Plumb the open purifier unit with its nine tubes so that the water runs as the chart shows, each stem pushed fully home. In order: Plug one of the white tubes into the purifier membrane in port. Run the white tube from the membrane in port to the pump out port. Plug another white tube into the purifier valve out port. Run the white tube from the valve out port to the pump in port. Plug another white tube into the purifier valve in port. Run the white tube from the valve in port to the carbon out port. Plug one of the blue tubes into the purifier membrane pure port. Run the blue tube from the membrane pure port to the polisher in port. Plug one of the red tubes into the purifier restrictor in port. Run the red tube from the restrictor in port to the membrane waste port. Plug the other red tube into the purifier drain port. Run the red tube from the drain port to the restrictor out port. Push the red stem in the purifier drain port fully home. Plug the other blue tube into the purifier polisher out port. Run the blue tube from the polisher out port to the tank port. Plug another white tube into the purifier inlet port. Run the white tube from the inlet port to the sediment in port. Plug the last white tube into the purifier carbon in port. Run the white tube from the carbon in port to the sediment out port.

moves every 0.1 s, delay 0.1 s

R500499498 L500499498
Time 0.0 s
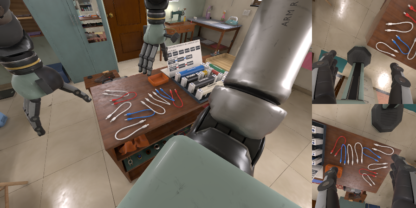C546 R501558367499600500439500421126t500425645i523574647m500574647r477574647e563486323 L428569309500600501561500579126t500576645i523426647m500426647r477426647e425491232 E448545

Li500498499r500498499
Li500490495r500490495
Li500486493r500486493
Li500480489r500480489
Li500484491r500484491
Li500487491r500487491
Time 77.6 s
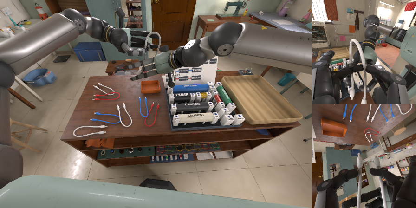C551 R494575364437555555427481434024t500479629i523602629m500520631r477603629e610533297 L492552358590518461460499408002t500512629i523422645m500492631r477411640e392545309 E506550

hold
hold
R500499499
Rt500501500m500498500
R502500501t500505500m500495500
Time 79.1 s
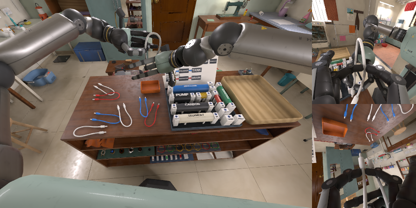C551 R495575366437555555427481435003t500487630i523602629m500508632r477603629e610533297 L492552358590518461460500408002t500512629i523422645m500492631r477411640e391545309 E506550

Rt500506499m500498499
Rt500504497i500499501m500493496r500498501
Rt500507495i500495504m500489493r500494505
Rt500505496i500494505m500489494r500494505
Ri500494505r500494505
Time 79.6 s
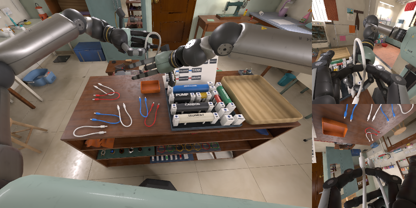C551 R495575365437555555427481435002t500489630i523600631m500508632r477599632e610533297 L492552358590518461460500408002t500512629i523422645m500492631r477411640e392545309 E506550

Ri500494505r500494505
Ri500493505r500493505
R501499497499499499500i500493504r500493504 L500499499t500492495i500499500m500513492
R505500493493499494500i500493504r500493504 L494497501t500499497i500492496m500504496r500496497
R509500489488500490500i500493504r500493504e487477501 L488496504t500510499i500483491m500489499r500490492
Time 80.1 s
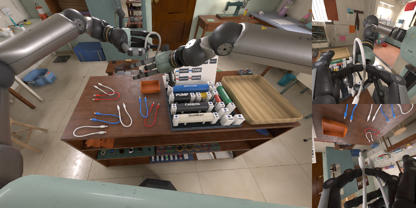C551 R495576365438557553427481434002t500488630i523590638m500508631r477589639e609531297 L492552359590518461460499408002t500512629i523422645m500492631r477411640e391545309 E506550

R510500487486500489500i500494504r500493504e484474501 L482495506t500518500i500485491m500479500r500491493
R509500487486500489500i500494503r500493504e483479503 L478495508t500519501i500487491m500477501r500491493
R506499492492500493500t500506496i500494503r500493503 L475494510t500513501i500490492m500485501r500493494
Rt500504497i500497502m500492496r500498501 L473493511t500506500i500491493m500494500
Ri500501500r500502499 L472492511i500494495
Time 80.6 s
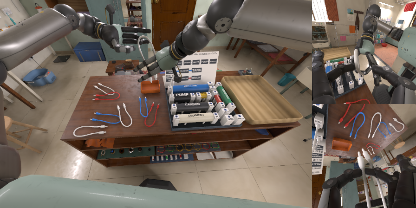C551 R500576360448576539424480438002t500488630i523581643m500508631r477580644e603522298 L480550364590517461460500408041t500530629i523402633m500471631r477399631e391539307 E506550

Ri500504499r500505498 L471490510
R501499499500500500500i500504498r500505498 L469488508
Rt500505497i500502499r500503499 L467486508
Ri500501499 L465484508
Rr500501499 L468484507
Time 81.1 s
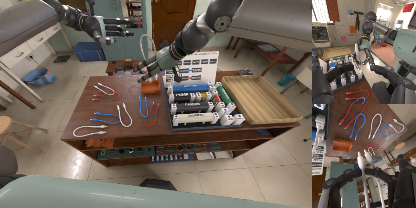C551 R500576360448576539424480438002t500488630i523585642m500508631r477585642e603522298 L460543370590517461460500408043t500531629i523398629m500471631r477398629e393530306 E506550

Ri500501499 L482490503
Ri500501499
hold
hold
hold
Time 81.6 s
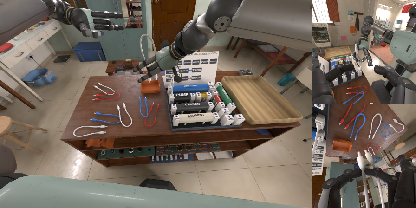C551 R499576360448576539424480438002t500488630i523586641m500508631r477586641e603522298 L455541371590517461460500408043t500531629i523398629m500471631r477398629e393529306 E506550

hold
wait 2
R519499502 L502499497
R537499506501500500500
R546499507502500500500
R546499507502500500500
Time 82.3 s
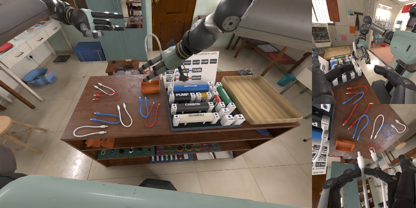C551 R510576362448576540424481438002t500488630i523586641m500508631r477586641e612525293 L456541371590517461460500408043t500531629i523398629m500471631r477398629e393529306 E506550

R544499508502500500500e523505482
R542499508502500499500
R542498508502500499500
R542499508502500499500
R544499508502500500500
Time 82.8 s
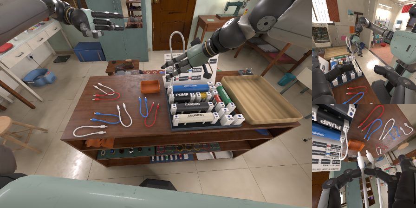C551 R536576367449574543424485437002t500488630i523586641m500508631r477586641e624528282 L455541371590517461460500408043t500531629i523398629m500471631r477398629e393529306 E506550

R544499508502500500500
R544499508e512503485
R542499508502500499500
R542498508
R542499507502500499500
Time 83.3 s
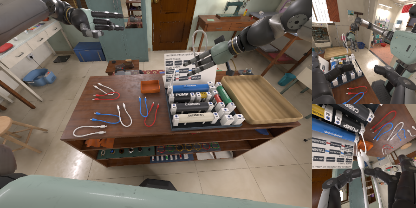C551 R557576372449573546424487436002t500488630i523586641m500508631r477586641e631531273 L455541371590517461460500408043t500531629i523398629m500471631r477398629e393529306 E506550

R543499508502500500500 L500499499
R543499508502501500500
R543499508502501499500
R542499508502500499500e502499496
R542498508502500500500e501499498
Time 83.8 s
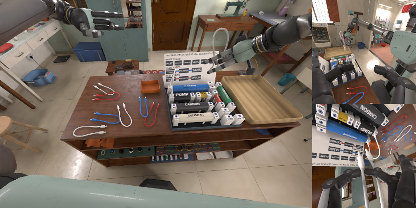C551 R583576377450572549424490436002t500488630i523586641m500508631r477586641e635533268 L455540371590517461460500408043t500531629i523398629m500471631r477398629e393529306 E506550

R542498508502500500500e500499500
R539501508502500499500
R534504508502501499500
R524512507
R512519506501500500500
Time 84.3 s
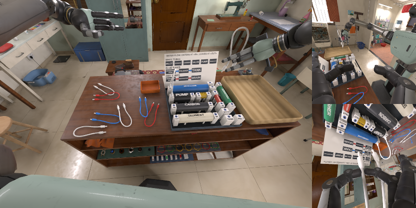C551 R602579382451570551423493436002t500488630i523586641m500508631r477586641e635534269 L455541371590517461460500408043t500531629i523398629m500471631r477398629e393529306 E506550

R501526506
R494532505
R490534505
R490534505
R490534504500500501500
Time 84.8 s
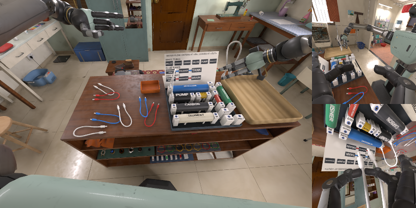C551 R600596386451570551424493436002t500488630i523586641m500508631r477586641e635541272 L455541371590517461460500408043t500531629i523398629m500471631r477398629e393529306 E506550

R490535504
R490535505e495512511
R490535505
R490534505i500501500r500501500
R491532504500501501500
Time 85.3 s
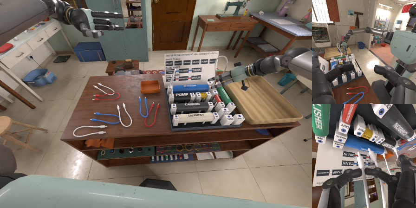C551 R595616389450570551424492436002t500488630i523586641m500508631r477586641e632549277 L455541371590517461460500408043t500531629i523398629m500471631r477398629e393529306 E506550

R495519502
R499505499500500500500
hold
hold
hold
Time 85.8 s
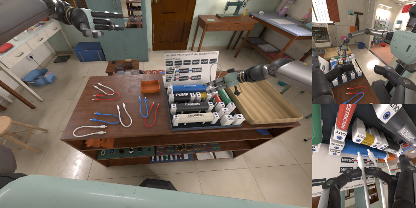C551 R594621390450570551424492436002t500488630i523587641m500508631r477587641e632551278 L455541371590517461460500408043t500531629i523398629m500471631r477398629e393529306 E506550

hold
hold
hold
R499508500500501501500
R498517501501501502500
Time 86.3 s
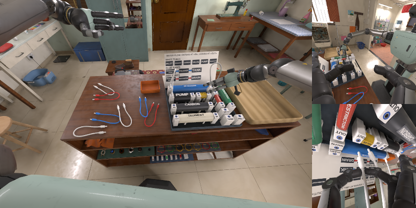C551 R594621390450570551424491436002t500488630i523587641m500508631r477587641e631552278 L455541371590517461460500408043t500531629i523398629m500471631r477398629e393529306 E506550

R497520501
R498516501
R498508500
R499501499
hold
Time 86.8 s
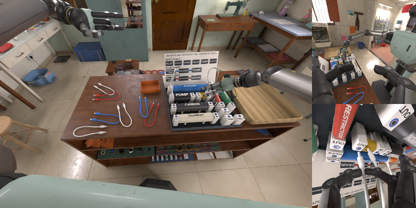C551 R593630391449569552423491436002t500488630i523587641m500508631r477587641e630556279 L455541371590517461460500408043t500531629i523398629m500471631r477398629e393529306 E506550

hold
hold
R500502499500501502500
R500505499501501502500
R500505499501501501500
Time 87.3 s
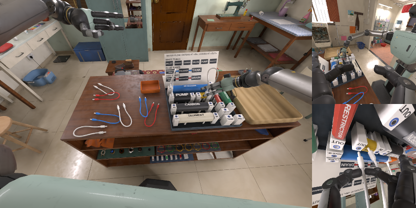C551 R593631391448568552423490437002t500488630i523587641m500508631r477587641e631557279 L455541371590517461460500408043t500531629i523398629m500471631r477398629e393529306 E506550

R498503500
R497503500
R497504501
R499503501499500502500
R500503501498500503500
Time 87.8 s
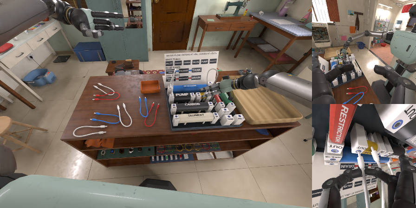C551 R592633392447567552423488437002t500488630i523587641m500508631r477587641e630559280 L455541371590517461460500408043t500531629i523398629m500471631r477398629e393529306 E506550

R501503500496500504500
R502504499495500504500
R503506498498500503500
R501508497500500502500r500501499
R501507497i500501499
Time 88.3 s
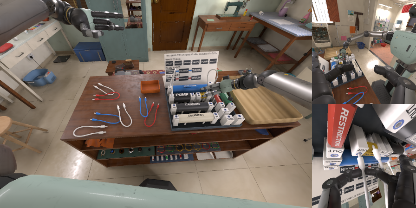C551 R593635393444566549424481438002t500488629i523587641m500508631r477587641e628561283 L455541371590517461460500408043t500531629i523398629m500471631r477398629e393529306 E506550

hold
Rt500505498m500491496
Rt500506497m500490495
Rm500489495
Rt500507496i500499500m500488494r500499500
Ri500498501r500499501
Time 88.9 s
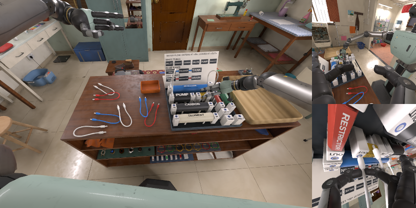C551 R593636393443566550424481438001t500488629i523587640m500507631r477587640e628561283 L455541371590517461460500408043t500531629i523398629m500471631r477398629e393529306 E506550

R500503497t500508496m500487493r500498501
R501504496i500498502m500486492r500497502
R502507495t500509495i500497502r500496502
R502512494i500496502m500485491r500496502
R502516493t500510495i500496502m500484491r500496502
R502517492499500500500t500510495i500496502m500484491r500496502
R502518493i500496502r500496502
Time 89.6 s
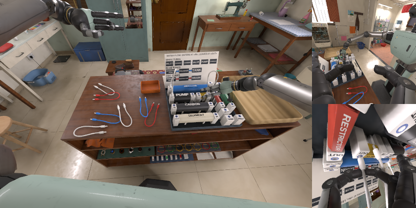C551 R594636393443565551424482438001t500489628i523582643m500507630r477582643e628562283 L455541371590517461460500408043t500531629i523398629m500471631r477398629e394529307 E506550

R502518493
R501519494i500497501
R500520494r500498501
R500520494
hold
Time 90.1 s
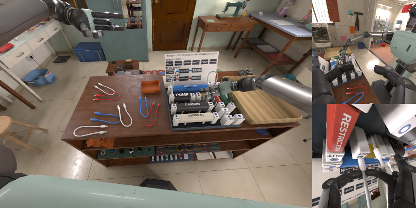C551 R593637394443565551424482437000t500490627i523578645m500507628r477578645e628563284 L455541372590517461460500408043t500531629i523398629m500471631r477398629e394529308 E506550

R501518493
R502512494
R503507494
R503507495
hold
